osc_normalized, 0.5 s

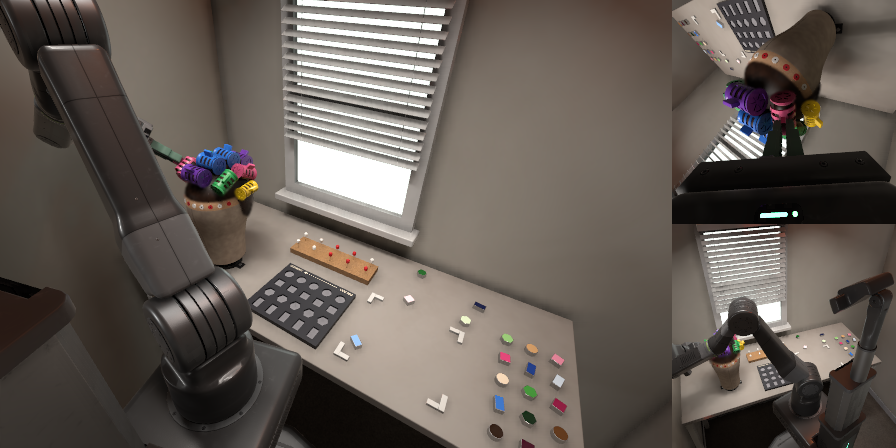R 442 324 328, 40 -70 -59, 43 71 -56, 6. Base. Camera -203 -259 672, 81 19 -56, 26 -96 6

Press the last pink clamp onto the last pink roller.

[0.028, -0.109, -0.112, 0.003, -0.005, 0.008, 1.00, 0.001, 0.003, 0.003]
